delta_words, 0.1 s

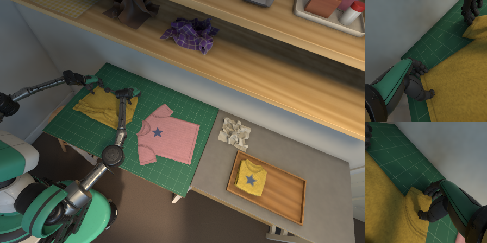R -217 991 693, 0 100 1, 20 -1 98, 52, tips 15 15 124, 21 80 125, 4 83 125, -12 79 122, -28 81 109. L -446 991 752, 2 100 0, -51 1 -86, 54, tips 15 -13 124, 21 -81 126, 4 -82 125, -12 -82 122, -28 -83 109. Base. Camera 1007, 10 87 48, 99 -12 0

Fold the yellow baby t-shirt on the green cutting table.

R right 1 down 6 near 3 tipaway 0 close 38t502528494i499485498m500489498r500496500l500496500 L down 6 tipaway 0 close 15t501486499i500507500m500504499r500506500l500504500 B500500500
